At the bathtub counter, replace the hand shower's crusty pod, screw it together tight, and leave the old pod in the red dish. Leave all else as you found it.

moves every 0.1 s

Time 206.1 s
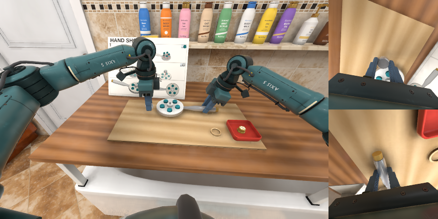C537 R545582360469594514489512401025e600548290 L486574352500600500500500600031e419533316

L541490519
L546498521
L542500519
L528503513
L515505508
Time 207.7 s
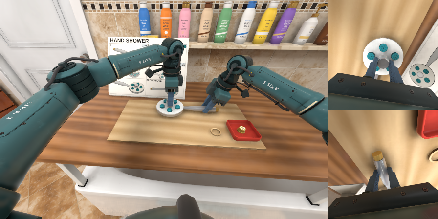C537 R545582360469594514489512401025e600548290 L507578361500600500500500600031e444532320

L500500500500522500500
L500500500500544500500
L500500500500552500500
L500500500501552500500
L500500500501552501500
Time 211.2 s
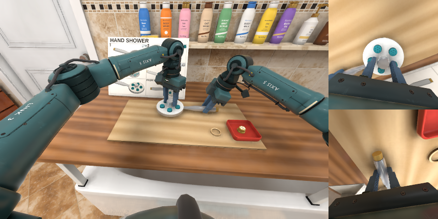C537 R545582360469594514489512401025e600548290 L507578361500600500429500570041e444533320

hold
L500499500500496500500
L500500500500478500500
L500500500500459499500
L500500500500449499500
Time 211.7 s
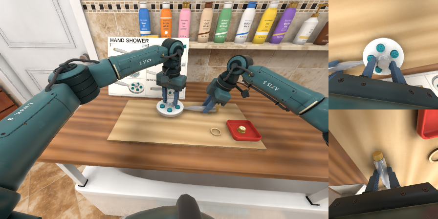C537 R545582360469594514489512401025e600548290 L507578361500600500415500552041e444533320

L499500500500448500500
L500500500500448500500
L500500500500448499500
L500500500500448499500
L500500500500448499500
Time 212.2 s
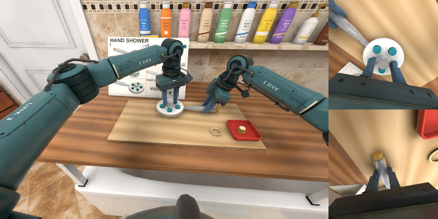C537 R545582360469594514489512401025e600548290 L507578361500600500413500450041e444533320

L500500500500447500500
L500500500500447500500
L500500500500448499500
L500500500500448499500
L500500500500448499500
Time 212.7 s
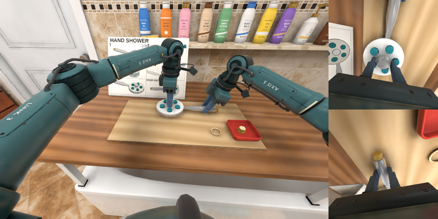C537 R545582360469594514489512401025e600548290 L507578361500600500494500400041e444533320

L500500500500448500500
L500500500500448500500
L500500500500447499500
L500500500500448499500
L500500500500448499500
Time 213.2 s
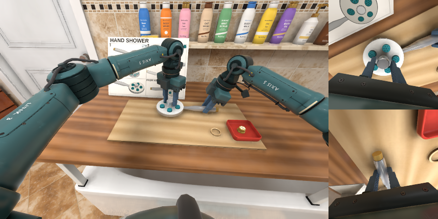C537 R545582360469594514489512401025e600548290 L507578361500600500580500439041e444533320

L500500500500448500500
L500500500500448500500
L500500500500448499500
L500500500500447499500
L500500500499447499500
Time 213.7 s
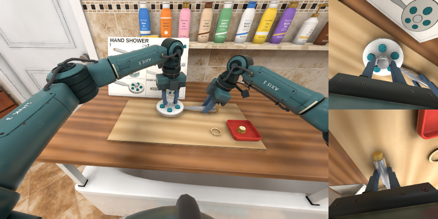C537 R545582360469594514489512401025e600548290 L507578361500600501597500523041e444533320

L500500500499451500500
L500500500500470500500
hold
L500500500500498500500
L500500501500500500460
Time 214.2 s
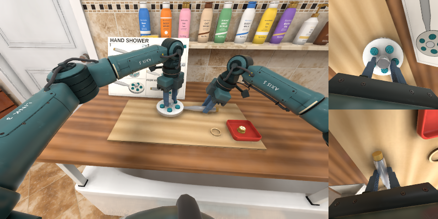C537 R545582360469594514489512401025e600548290 L507578361500600500570500572041e444533320

hold
hold
hold
L500500500500503500500
L500501500500522500500
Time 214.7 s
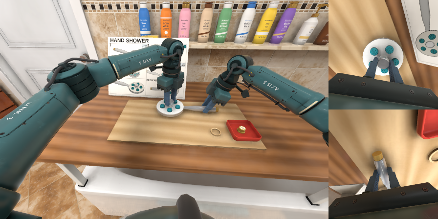C537 R545582360469594515489512401025e600548290 L507578361500600500571500570031e444533320

L500501500500542500500
L500501500500550501500
L500501500500552501500
L500501500500552501500
L500501500500552501500
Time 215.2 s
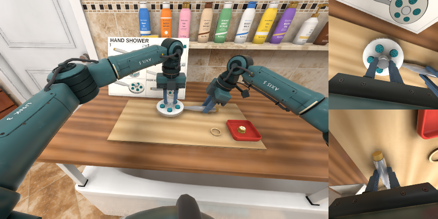C537 R545582360469594515489512401025e600548290 L507578361501600500599499489031e444533320

L500501500500552501500
L500501500501553501500
L500501500501552501500
L500501500501552501500
L500501500501553501500
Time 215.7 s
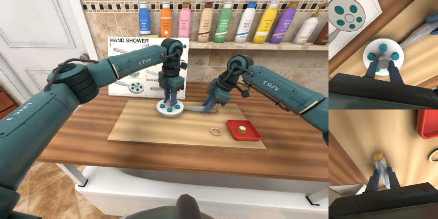C537 R545582360469594515489512401025e600548290 L507578361501600500546499411031e444533320

L500501500501552501500
L500501500501552501500
L500501500501553501500
L500501499501552501500
L500501499500552501500
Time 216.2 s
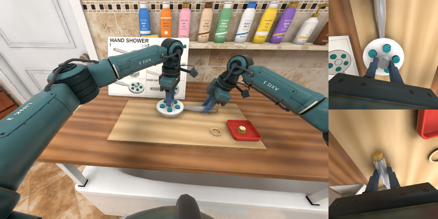C537 R545582360469594515489512401025e600548290 L507578361500600500453500412031e444533320

L501501499500553500500
L501501500500553500500
L500501500500553501500
L500501500500552501500
L500501499500552501500
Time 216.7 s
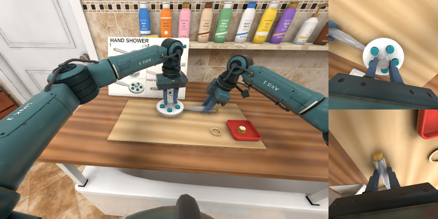C537 R545582360469594514489512401025e600548290 L507578361500600500400500491031e444533320

L500501499500552501500
L500501499500553501500
L500501500500549501500
L500501500500530501500
L500501500501511501500
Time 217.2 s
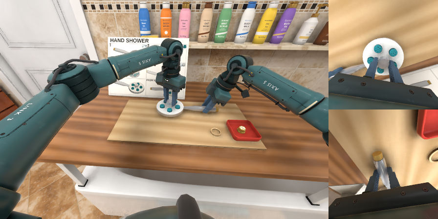C537 R545582360469594514489512401025e600548290 L507578361501600500427501568031e444533320

hold
hold
L500501500500500501510
hold
hold
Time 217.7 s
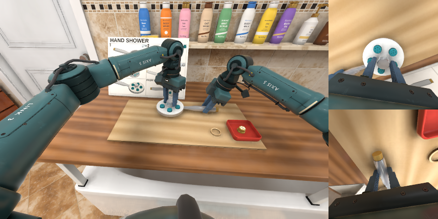C537 R545582360469594514489512401025e600548290 L507579361500600499429501570041e444533320

hold
L500499500501496500500
L500499500500478500500
L500500500500458499500
L500500500500449499500
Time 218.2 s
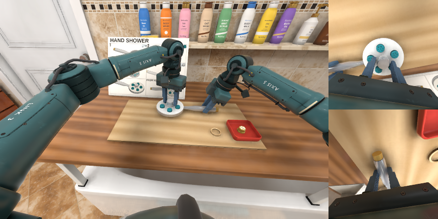C537 R545582360469594514489512401025e600548290 L507579361500600500410500544041e444533320

L499500500500448500500
L500500500500448500500
L500500500500447499500
L500500500500447499500
L500500500500448499500
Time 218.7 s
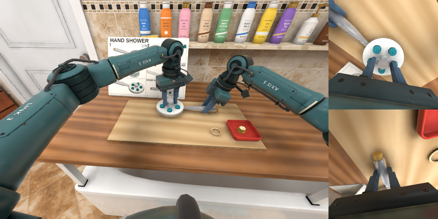C537 R545582360469594514489512401025e600548290 L507579361500600500414500450041e444533320

L500500500500448499500
L500500500500448499500
L500500500499448500500
L500500500499447500500
L500500500500447500500
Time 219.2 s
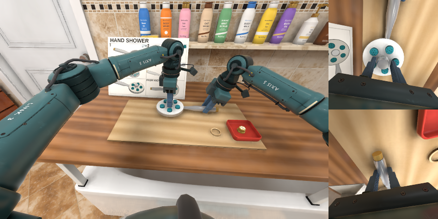C537 R545582360469594514489512401025e600548290 L507579361500600499494499400041e444533320

L500500500501448499500
L500500501500448499500
L500500501500447499500
L500500500500448500500
L500500500500448500500
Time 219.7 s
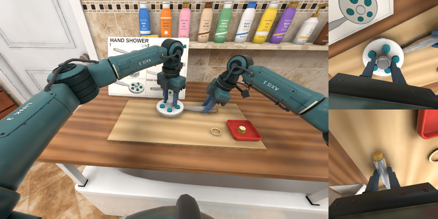C537 R545582360469594514489512401025e600548290 L507579361500600500580500439041e444533320

L500500500500448500500
L500500500500447499500
L500500500500447499500
L500500500500448499500
L500500500499448500500
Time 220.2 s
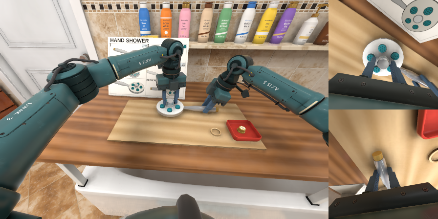C537 R545582360469594514489512401025e600548290 L507579361500600500595499532041e444533320

L500500500499451500500
L500500500500470500500
L500500500500489500500
hold
L500500500500500500460
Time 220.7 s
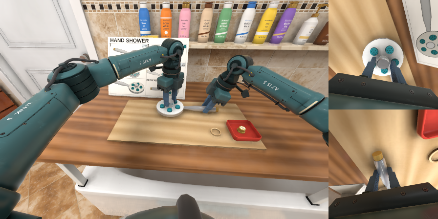C537 R545582360469594514489512401025e600548290 L507579361500600500570500572041e444533320

hold
hold
hold
L500501500500504500500
L500501500500522500500
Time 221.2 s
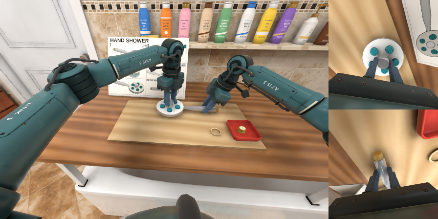C537 R545582360469594515489512401025e600548290 L507579361500600500570500571031e444533320

L500501500500541500500
L500501500500550500500
L500501500500552500500
L500501500501553501500
L500501500501552501500
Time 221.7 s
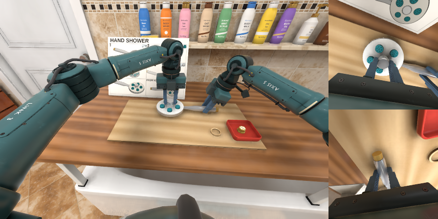C537 R545582360469594515489512401025e600548290 L507579361500600500599500489031e444533320

L500501500500552501500
L500501500500552501500
L500501500500552501500
L500501500501553501500
L501501500501553501500
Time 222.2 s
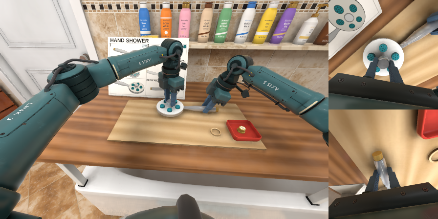C537 R545582360469594515489512401025e600548290 L507579361501600500555499417031e444533320

L501501500501552501500
L501501500501552501500
L501501500501553501500
L501501500501553500500
L501501500500552500500
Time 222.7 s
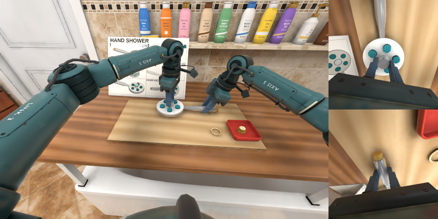C537 R545582360469594515489512401025e600548290 L507579361500600500452500412031e444533320

L501501500500553500500
L501501499500553500500
L501501499500552501500
L500501499500552501500
L500501499500553501500
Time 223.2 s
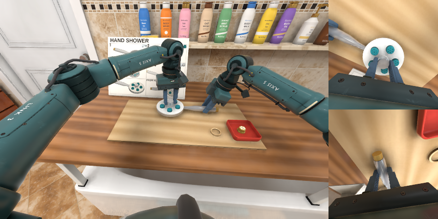C537 R545582360469594515489512401025e600548290 L507579361500600500400500491031e444533320

L500501499500553501500
L500501499500552501500
L500501499500549501500
L500501499500531501500
hold
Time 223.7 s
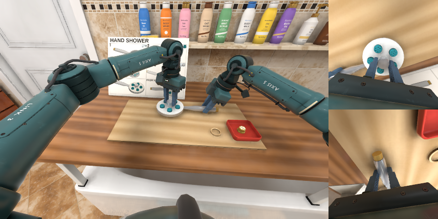C537 R545582360469594515489512401025e600548290 L507579361501600500427501569031e444534320

hold
hold
L500501500500500501510
hold
hold
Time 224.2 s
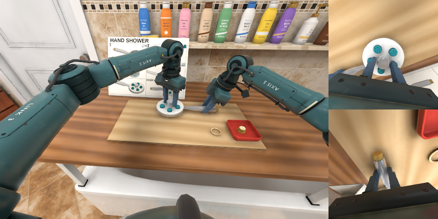C537 R545582360469594514489512401025e600548290 L507579361500600499428501570041e444534320

hold
L500499500501488500500
L500500500501467500500
L500500500500453499500
L500500500500449499500
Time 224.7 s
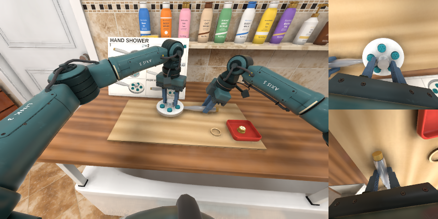C537 R545582360469594515489512401025e600548290 L507579361500600500406500535041e444533320

L500500500500448499500
L500500500500448500500
L500500500499447499500
L500500500500447499500
L499500500500448499500
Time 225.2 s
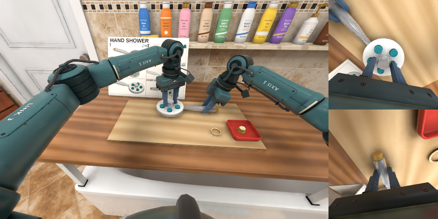C537 R545582360469594515489512401025e600548290 L507579361500600500419500441041e444533320

L500500500500448500500
L500500500500448500500
L500500500500448499500
L500500500500448499500
L500500500500447499500
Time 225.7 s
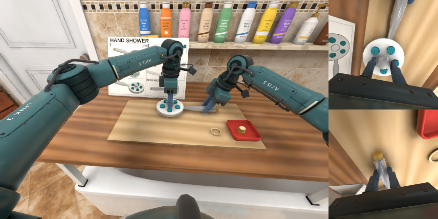C537 R545582360469594515489512401025e600548290 L507579361500600500504500400041e444533320

L500500500500448500500
L500500500500448500500
L501500500500448499500
L500500500500448499500
L499500500500447499500
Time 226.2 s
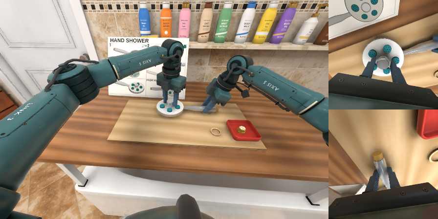C537 R545582360469594514489512401025e600548290 L507579361500600500585500447041e444533320

L500500500500448500500
L500500500500448500500
L500500500500448499500
L500500500500447499500
L500500500499447499500
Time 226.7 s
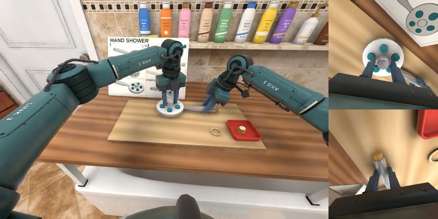C537 R545582360469594515489512401025e600548290 L507579361500600500591500542041e444533320

L500500500499460500500
L500500500500481500500
L500500500500495500500
hold
L500500500500500500460
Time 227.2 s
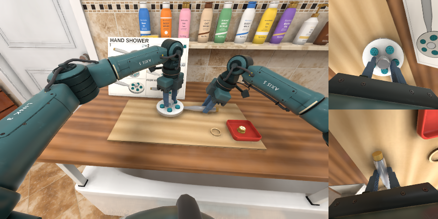C537 R545582360469594515489512401025e600548290 L507579361500600500569500572041e444533320

hold
hold
hold
hold
hold
L500500500500513500500
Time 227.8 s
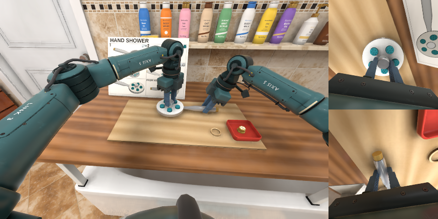C537 R545582360469594515489512401025e600548290 L507579361500600500569500572031e444533320

L500500500500534500500
L500500500500549501500
L500500500500554501500
L500500500500554501500
L500500500500554501500
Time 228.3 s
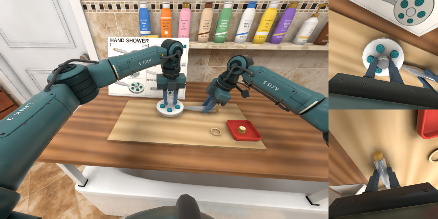C537 R545582360469594515489512401025e600548290 L507579361501600500600499506031e444533320

L500500500501555501500
L500500500501555501500
L500501500501555501500
L501501500501555501500
L501501500501555501500
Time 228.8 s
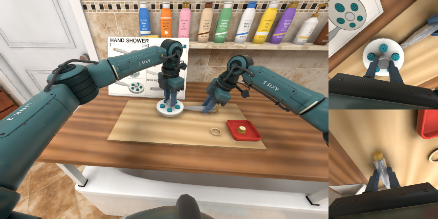C537 R545582360469594515489512401025e600548290 L507579361501600500557499418031e444534320

L501501500501554501500
L501501500501554501500
L501501500501555501500
L501501499501555501500
L501501499501555500500
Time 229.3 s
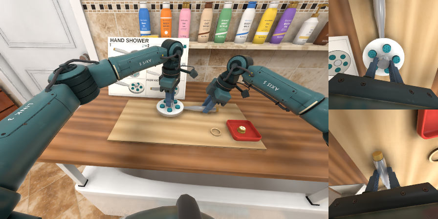C537 R545582360469594515489512401025e600548290 L507579361500600500451500413031e444533320

L501501499500555500500
L501501499500555500500
L501501499500551500500
L501501499500544500500
L500501499500536500500
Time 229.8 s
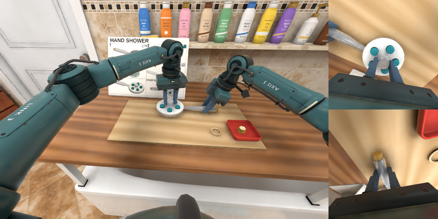C537 R545582360469594514489512401025e600548290 L507579361500600500401500490031e444534320

L500501499500530501500
L500500499500527501500
L500500499500526501500
L500500499500521501500
hold
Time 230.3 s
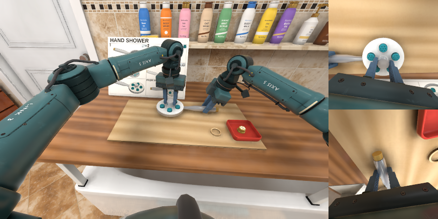C537 R545582360469594515489512401025e600548290 L507579361500600500407500536031e444534320

hold
L500500499500502500500
hold
hold
R500500501500501500525 L500500499500501500519
hold
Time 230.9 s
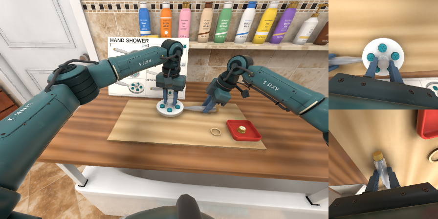C537 R545582360469594515489512401026e600548290 L507579361500600500408500539035e444534320

hold
hold
hold
hold
R501497499500500500530 L500497500500500500530
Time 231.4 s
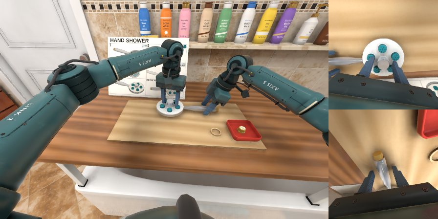C537 R545582360469594515488512401050e600548290 L507579361500600500408500539050e444534320

R503492498 L500492500
R506481496 L500483499
R509470493 L499472498
R508464484501496500500 L497467494501498499500
R503464472503490499500 L494469488504495497500
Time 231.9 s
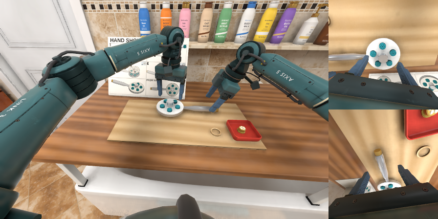C537 R548570356469594515490512401080e603543288 L506568360501600501408500538080e444528319

R498467466504487498500 L491474483507492495500
R496471464504486497500 L488478478509490494500
R496479470503488498500 L487481475510489493500
R497487479502492499500 L487482475509489493500
R498493489501496500500 L489485479507491494500
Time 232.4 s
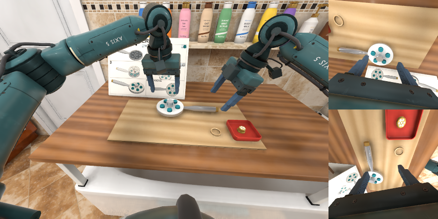C537 R547556340469594515512520403080e609539283 L500556348511598519403506521080e426524317

R500497496 L492490485505493496500
L496494492503496498500
hold
hold
hold
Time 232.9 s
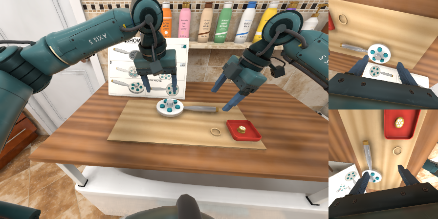C537 R547556339469594515513520403080e610538282 L498553344513596525402509515080e421523315

hold
hold
hold
hold
hold
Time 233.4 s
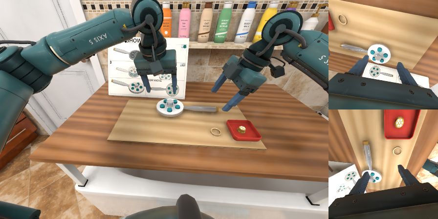C537 R547556339469594515513520403080e610538282 L498553344513596525402509515080e421523315

hold
hold
hold
hold
hold
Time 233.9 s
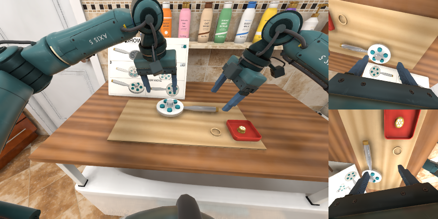C537 R547556339469594515513520403080e610538282 L498553344513596525402509515080e421523315

done
